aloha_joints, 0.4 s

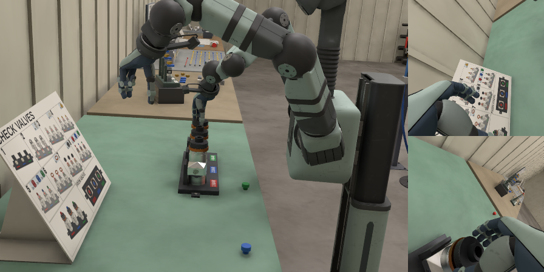R joints 157 -5 47 111 73 -41 62, 417 -130 142, 0 -1 -100, 35 -94 1, 57, tips 13 4 104, 18 74 105, 3 74 105, -11 74 102. L joints 162 36 28 65 59 -61 -90, 504 348 315, -1 0 -100, -82 57 1, 66, tips 13 0 105, 20 -79 106, 5 -78 106, -8 -34 55. Torso joints 622. Base. Camera 257 1372 547, 9 -95 -29, -99 -11 5
[2.821, 0.620, 0.496, 1.131, 1.038, -1.072, -1.574, 0.82, 0.013, 0.000, 0.105, 0.020, -0.079, 0.106, 0.005, -0.078, 0.106, -0.008, -0.034, 0.055, 2.748, -0.091, 0.827, 1.942, 1.269, -0.722, 1.083, 0.71, 0.013, 0.004, 0.104, 0.018, 0.074, 0.105, 0.003, 0.074, 0.105, -0.011, 0.074, 0.102, 0.622, 0.000, 0.000, 0.000]

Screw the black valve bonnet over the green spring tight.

[2.822, 0.620, 0.499, 1.134, 1.039, -1.070, -1.572, 0.82, 0.013, 0.000, 0.105, 0.020, -0.079, 0.106, 0.005, -0.078, 0.106, -0.008, -0.034, 0.055, 2.809, 0.098, 0.895, 2.158, 1.155, -0.444, 0.837, 0.72, 0.012, 0.005, 0.104, 0.018, 0.074, 0.105, 0.003, 0.074, 0.105, -0.011, 0.074, 0.102, 0.622, 0.000, 0.000, 0.000]
